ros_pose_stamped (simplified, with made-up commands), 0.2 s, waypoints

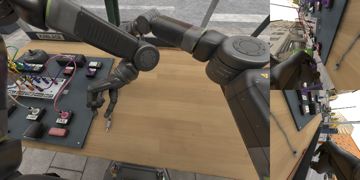R 721 128 100, 72 4 -69, -2 100 4, 10, tips 14 30 124, 15 65 126, 6 44 74, -10 40 66, -22 39 59. L 268 144 99, -72 9 -69, -8 -100 -5, 10, tips 15 -29 124, 15 -64 125, 6 -44 74, -10 -40 66, -21 -39 59. Base. Camera 150 11 419, 57 9 -82, 12 -99 -2
right_pose: {position: {x: 0.7206, y: 0.1283, z: 0.0998}, orientation: {x: -0.001, y: 0.919, z: 0.020, w: 0.393}}
right_gripper: {position: 0.0097}
right_thumb: {thumb_x: 0.0144, thumb_y: 0.0295, thumb_z: 0.1239}
right_index: {index_x: 0.0149, index_y: 0.0648, index_z: 0.1256}
right_middle: {middle_x: 0.0062, middle_y: 0.0436, middle_z: 0.0738}
right_ring: {ring_x: -0.0096, ring_y: 0.0401, ring_z: 0.0656}
right_little: {little_x: -0.0216, little_y: 0.0386, little_z: 0.0594}
left_pose: {position: {x: 0.2681, y: 0.1436, z: 0.0994}, orientation: {x: -0.918, y: 0.029, z: 0.393, w: 0.038}}
left_gripper: {position: 0.0100}
left_thumb: {thumb_x: 0.0148, thumb_y: -0.0288, thumb_z: 0.1242}
left_index: {index_x: 0.0152, index_y: -0.0640, index_z: 0.1251}
left_middle: {middle_x: 0.0064, middle_y: -0.0436, middle_z: 0.0742}
left_ring: {ring_x: -0.0097, ring_y: -0.0404, ring_z: 0.0660}
left_little: {little_x: -0.0212, little_y: -0.0391, little_z: 0.0593}
base: {forward: 0.0000, left: 0.0000, turn_left: 0.000}

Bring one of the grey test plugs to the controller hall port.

right_pose: {position: {x: 0.7246, y: 0.1368, z: 0.0697}, orientation: {x: -0.017, y: 0.913, z: 0.030, w: 0.407}}
right_gripper: {position: 0.0098}
right_thumb: {thumb_x: 0.0145, thumb_y: 0.0295, thumb_z: 0.1239}
right_index: {index_x: 0.0155, index_y: 0.0644, index_z: 0.1256}
right_middle: {middle_x: 0.0059, middle_y: 0.0435, middle_z: 0.0738}
right_little: {little_x: -0.0213, little_y: 0.0386, little_z: 0.0589}
left_pose: {position: {x: 0.2665, y: 0.1374, z: 0.0687}, orientation: {x: -0.913, y: 0.018, z: 0.406, w: 0.031}}
left_gripper: {position: 0.0099}
left_thumb: {thumb_x: 0.0149, thumb_y: -0.0286, thumb_z: 0.1242}
left_index: {index_x: 0.0151, index_y: -0.0644, index_z: 0.1251}
left_middle: {middle_x: 0.0064, middle_y: -0.0435, middle_z: 0.0747}
left_ring: {ring_x: -0.0098, ring_y: -0.0404, ring_z: 0.0666}
left_little: {little_x: -0.0206, little_y: -0.0391, little_z: 0.0593}
base: {forward: 0.0000, left: 0.0001, turn_left: 0.000}
